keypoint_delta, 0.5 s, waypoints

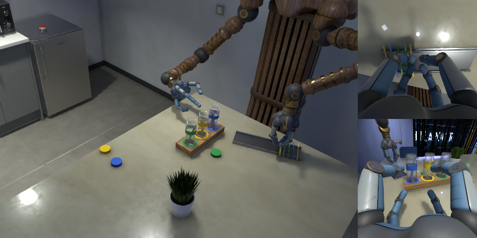R 136 994 1566, 53 0 -85, -60 70 -38, 97, tips 0 -58 179, 59 0 179, 0 58 179, -59 -1 179. L 567 1052 1312, -5 100 -5, -90 -7 -42, 21, tips 0 20 179, 20 0 178, 0 -20 178, -20 0 179. Base. Camera 1123, 3 58 81, 100 -6 0

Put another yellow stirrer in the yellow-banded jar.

R500500500503497502498503498t500499499i500501499m500501500r500500500 L513514503514503511513498513t500500500i500500500m500500500r500500500 B500500500
